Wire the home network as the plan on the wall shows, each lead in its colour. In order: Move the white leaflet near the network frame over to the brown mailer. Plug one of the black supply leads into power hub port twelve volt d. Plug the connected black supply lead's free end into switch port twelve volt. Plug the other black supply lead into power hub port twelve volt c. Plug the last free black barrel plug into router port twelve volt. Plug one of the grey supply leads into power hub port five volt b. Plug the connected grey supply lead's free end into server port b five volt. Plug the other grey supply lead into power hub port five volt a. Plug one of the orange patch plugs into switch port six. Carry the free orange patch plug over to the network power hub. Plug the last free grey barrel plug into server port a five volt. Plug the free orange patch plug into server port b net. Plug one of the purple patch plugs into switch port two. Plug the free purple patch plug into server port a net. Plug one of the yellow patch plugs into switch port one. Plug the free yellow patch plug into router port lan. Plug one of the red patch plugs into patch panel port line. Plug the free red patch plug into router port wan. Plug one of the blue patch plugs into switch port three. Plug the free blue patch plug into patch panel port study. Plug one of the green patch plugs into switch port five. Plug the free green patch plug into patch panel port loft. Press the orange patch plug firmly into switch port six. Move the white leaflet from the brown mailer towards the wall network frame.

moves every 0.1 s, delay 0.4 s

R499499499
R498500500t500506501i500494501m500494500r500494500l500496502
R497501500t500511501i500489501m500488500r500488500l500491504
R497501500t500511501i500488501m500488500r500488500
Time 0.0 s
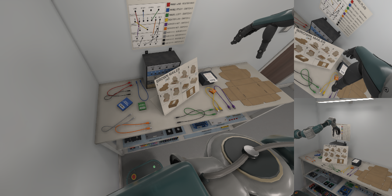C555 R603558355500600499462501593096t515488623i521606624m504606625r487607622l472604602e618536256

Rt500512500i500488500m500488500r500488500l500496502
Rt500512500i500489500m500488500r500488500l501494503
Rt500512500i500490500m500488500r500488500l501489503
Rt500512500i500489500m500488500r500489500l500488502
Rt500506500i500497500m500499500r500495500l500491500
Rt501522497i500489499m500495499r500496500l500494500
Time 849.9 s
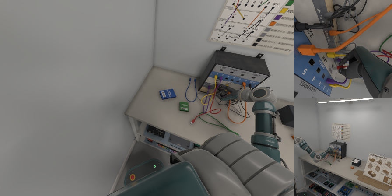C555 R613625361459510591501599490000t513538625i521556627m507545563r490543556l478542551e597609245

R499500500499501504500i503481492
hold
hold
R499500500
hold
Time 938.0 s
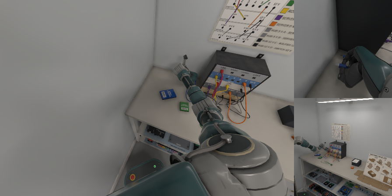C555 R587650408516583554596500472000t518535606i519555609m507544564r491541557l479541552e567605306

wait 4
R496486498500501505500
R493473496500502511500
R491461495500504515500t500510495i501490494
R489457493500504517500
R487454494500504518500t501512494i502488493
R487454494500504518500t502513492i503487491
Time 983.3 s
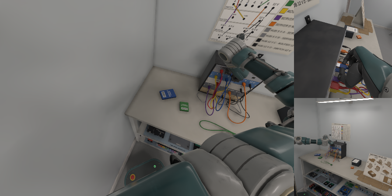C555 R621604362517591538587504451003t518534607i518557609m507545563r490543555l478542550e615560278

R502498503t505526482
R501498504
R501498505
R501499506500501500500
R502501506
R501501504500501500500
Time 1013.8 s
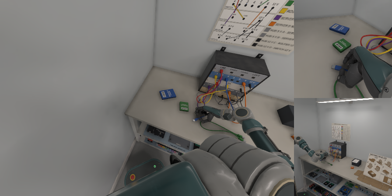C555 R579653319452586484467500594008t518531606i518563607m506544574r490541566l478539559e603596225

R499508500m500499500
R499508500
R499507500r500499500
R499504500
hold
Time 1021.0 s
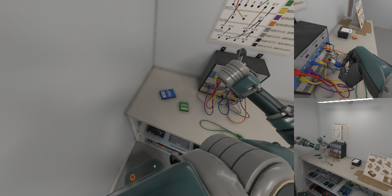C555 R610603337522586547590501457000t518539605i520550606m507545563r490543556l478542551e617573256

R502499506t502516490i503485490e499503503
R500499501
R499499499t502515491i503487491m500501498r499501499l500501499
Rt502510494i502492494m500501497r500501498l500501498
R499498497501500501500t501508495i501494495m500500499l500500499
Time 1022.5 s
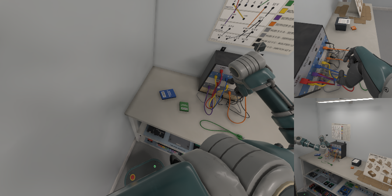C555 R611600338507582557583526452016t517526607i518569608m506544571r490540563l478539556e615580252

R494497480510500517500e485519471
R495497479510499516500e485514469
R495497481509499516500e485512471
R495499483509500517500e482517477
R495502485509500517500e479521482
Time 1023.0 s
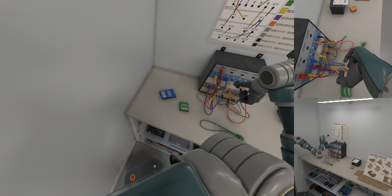C555 R608596329484570570571558459016t517526606i517568608m506544574r490540566l478539559e609593238

R495507487510500517500e476523482
R495511488510499517500e476517478
R495515489510499517500e475514476
R495518491509500517500
R494522494509500517500
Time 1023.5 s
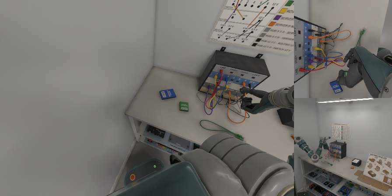C555 R605595320466549580550582471015t517526606i517568608m506544574r490540566l478539559e600601225

R494524496509500516500
R495523497509500515500
R496518498507500513500
R497512499505500509500
R498506499
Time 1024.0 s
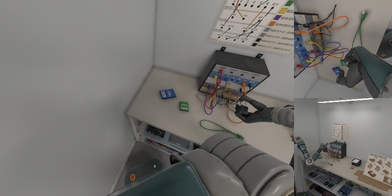C555 R603602316454522586522597487015t517526606i517568608m506544574r490540566l478539559e586611216

R498502499501500501500
hold
hold
hold
R500499503501497496500t500501500i500498500
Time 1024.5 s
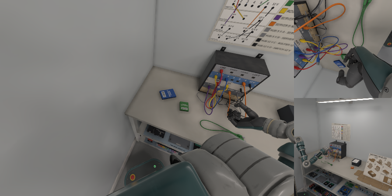C555 R601609314452503588503600498015t517526606i517568608m506544574r490540566l478539559e575618215

R500499505502494491500i500498499
R501499508504492487500t500506498i501493497m500500498r500500498l501500498
R501499509505491484500t500501499i500498499m501500500r500500499l501500500
R501499509505490483500t500504499i501495499m500500499r500500498l500500499
R501499509505490483500t500498501i500503501m500500502r500500501l500500501
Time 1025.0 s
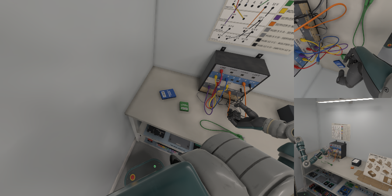C555 R601609315450503586506600500014t517527606i517567608m506544574r490540566l478539559e575618215

R501499509505491484500l500500501
R501498509506491484500i499503501m500500501
R501498509506490484500
R501498509505490483500
R501498509505491483500
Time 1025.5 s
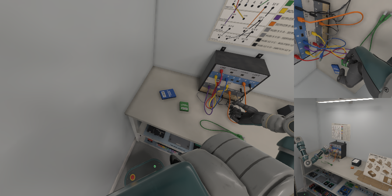C555 R602609319438512578533594511009t517530606i518564607m506543574r490540565l479539559e579617217

R500498508505491483500
R500498508506490484500
R500498509506490484500
R500498509505490484500
R500498509505491483500
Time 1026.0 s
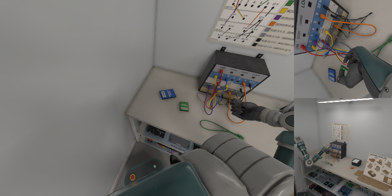C555 R603609323431524568555579528012t517528606i517566607m506543574r490540566l479539559e582616220

R500498509505491483500
R500498509506490484500
R500498508506490484500
R500498508506491483500
R499498508505491483500
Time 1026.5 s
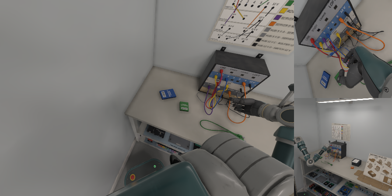C555 R603609327429539559568557545012t517528606i517566607m506543574r490540566l479539559e585615222

R499498509505490484500
R499498509505490484500
R499498509506490484500
R499498508506491483500
R499498508505491483500
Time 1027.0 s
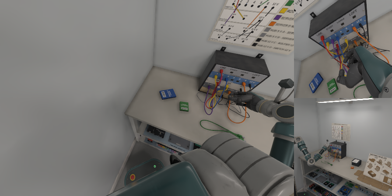C555 R604608331433554551572531562012t517528606i517566607m506543574r490540566l479539559e587614223

R499498508505491483500
R499498508506490484500
R499499508506490484500
R499499508505490484500
R499499506505490484500
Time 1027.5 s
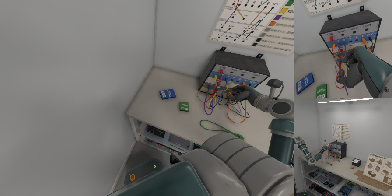C555 R605608335442568545565504576012t517528606i517566607m506543574r490540566l479539559e589613225

R498498505505490484500
R498498504506491483500
R498499504506491483500
R498501506505491485500
R499502511504493488500
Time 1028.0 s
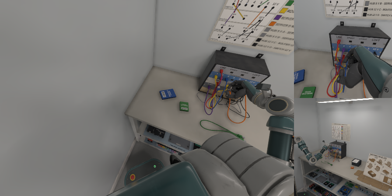C555 R605608339455578543548480585012t517528606i517566607m506543574r490540566l479539559e591612226

R499506516502496493500
R498510519
R498512516
R498509512
hold
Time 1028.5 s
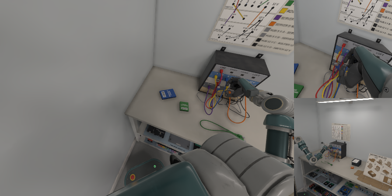C555 R606609343470584545528463588012t517528606i517566607m506543574r490540566l479539559e592611227

R499501502
hold
hold
R498504501500499500500
R496508502
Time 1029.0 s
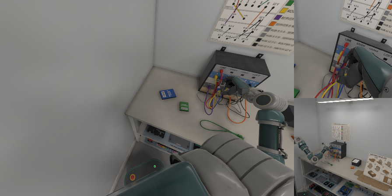C555 R605613349470584545527463589012t517528606i517566607m506543574r490540566l479539559e593612232

R496510503499499499500
R496510503499499499500
R496510503499498499500
R496510502
R497506501
hold
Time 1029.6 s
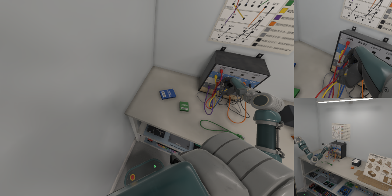C555 R605616349470585544526463589012t517528606i517566607m506543574r490540566l479539559e592612232

hold
hold
R499500500
Rt500505500i500496500
hold
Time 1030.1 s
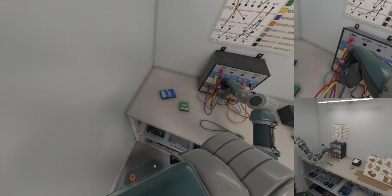C555 R604620350470585543524464590012t517528606i517566607m506543574r490541566l479539559e592613233

Ri500495500
Ri501495500
Rt500501500i501495500
Rt500501500i501495500
Rt500502500i500495500
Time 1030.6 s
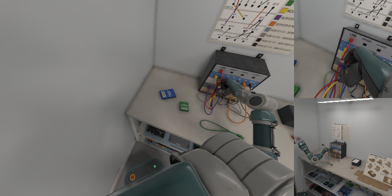C555 R604620351470585543524464590007t517532606i518563608m506543574r490540566l479539559e592613233

Rt500503500i500495500
Rt500503498i500497498
Rt501509495i502491494m500500497r500500497l500501498
Rt502515492i503486491l501500497
Rt502515492i503485491m500500497r500500497l501500497
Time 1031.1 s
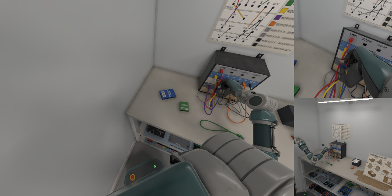C555 R604620351470585543524464590001t517534606i519557608m506543574r490540566l479539559e592613233

R499498499m500500497r500500497l501501498
R498494499t502516491m500500497r500500497l500500498
R498489499i503485490m500500497r500500497l500500498
R498485499m500500497r500500497l500500498
R497483499
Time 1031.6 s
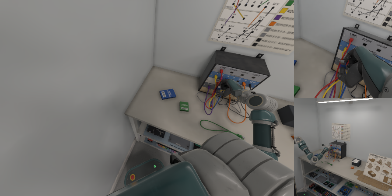C555 R604620351470585543524464590000t517535606i519555608m506543571r490541563l479539557e592613233

R497483499m500500497r500501497l500501498
R497487499
R498493500
Rm500501498r499501499l500501499
R499499500
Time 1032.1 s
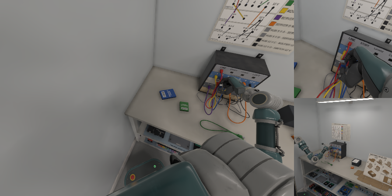C555 R603614350470585543524464590000t517535606i519555608m506543566r490540559l479540553e593612233

hold
hold
hold
R498499499
hold
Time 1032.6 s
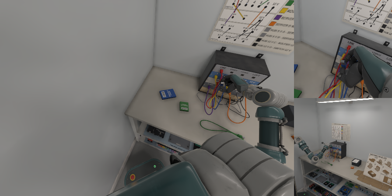C555 R603611350470585543524464590000t517535606i519555608m506544563r490542557l478541551e594611234

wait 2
R500493500497503497500t503517490i504484489m500501500r500501499
R501487500493506494500
R502480501490508492500
R502477502489510490500
R503476502488511489500
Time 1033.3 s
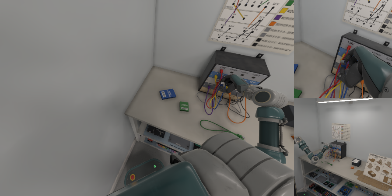C555 R602611350470585543524464590000t517535606i519555608m506544563r490542556l478542551e594611234

R502476502487511489500
R503478503487511490500
R502479505487511489500
R503481508487511489500
R504482510487511489500
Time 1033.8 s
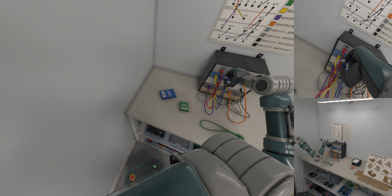C555 R605602350488594531533475591000t518537605i519555608m506545563r490543556l478542551e603602240

R505485513487511490500
R506486516488511489500
R506487519488511489500
R506489519487511489500
R505491518487510490500
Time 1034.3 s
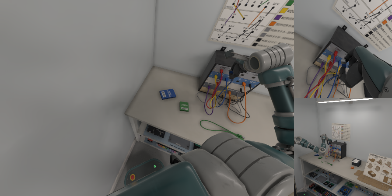C555 R608593352510599508547488587000t518537605i519555608m506545563r490543556l478542551e613585256

R505494518488510490500
R504497519488511489500
R504500521488511489500
R502504523487510490500
R501508523488510490500
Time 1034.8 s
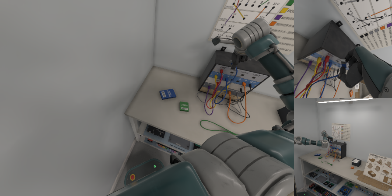C555 R612587360527595482562497578000t518537605i519555608m506545563r490543556l478542551e615563275

R500508519490509491500
R500505513493506493500e471481531
R500502505e483489517
R500499500500501499500
Rt502516491
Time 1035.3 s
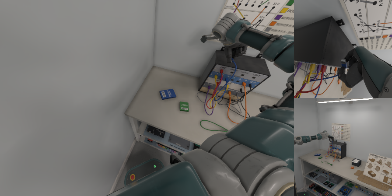C555 R615588371538581455576501565000t518537605i519555608m506545563r490543556l478542551e604538297

hold
hold
hold
hold
R500499497
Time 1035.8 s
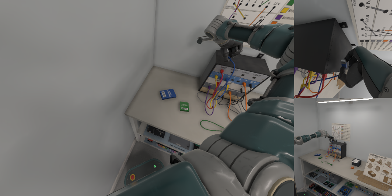C555 R616589374539576448580500560000t518537605i519555608m506545563r490543556l478542551e597533304

hold
hold
hold
R499501498t502515492
R499504498t502514493i503486491
R499506498t502513494i503487492e496497504
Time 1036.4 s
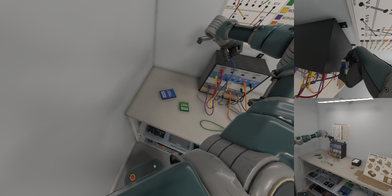C555 R616589374539576448580500560000t517537605i519555608m506545563r490543556l478542551e597533304

R499506499t502512494e495496504
R499503499i503488492e496498504
Rt502511494
Ri503488493
Rt501511495
hold
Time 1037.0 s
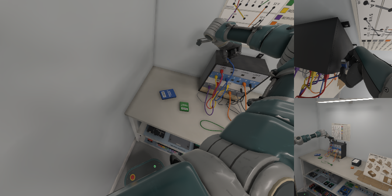C555 R616592374539576448580500560000t517537605i519555608m506545563r490543556l478542551e596532305

hold
hold
R500498497
hold
hold
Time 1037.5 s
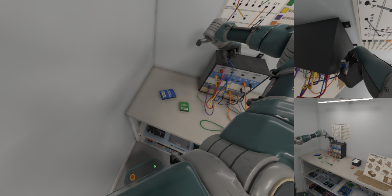C555 R616592374539576448580500560000t517536606i519555608m506545563r490543556l478542551e596532305

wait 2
R499501499t502509496i502490494
Rt502508497i502492495e496497503
Rt501507497
R499499498t501506497i502493496
Ri501493496
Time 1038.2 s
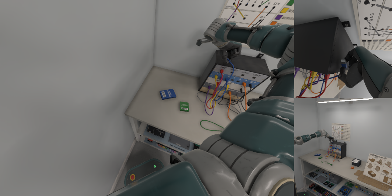C555 R616592374539576448580500560000t517536606i519555608m506545563r490543556l478542551e596532305

Ri500494496
Rt501505498
R500499498505500504500
R500499498510500508500i501494497
R500499497513500510500
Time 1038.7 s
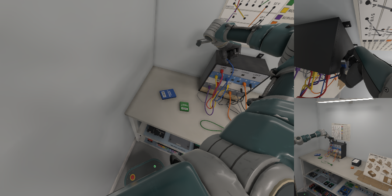C555 R616592374539576448580500560000t517536606i520555609m506545563r490543556l478542551e596531305

R500499497514500510500
R499499498514500510500
R499500499513500510500
R499500499513500510500
R500500499513500510500
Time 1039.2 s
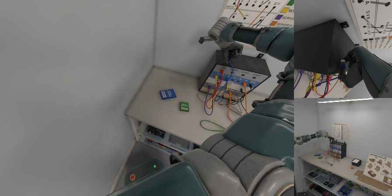C555 R616593374532584457580500560000t518536606i519555609m506545563r490543556l478542551e601533300

R500500498514500510500
R500500498514500510500
R500501498514500510500
R500500499512500509500
R499500499508500506500
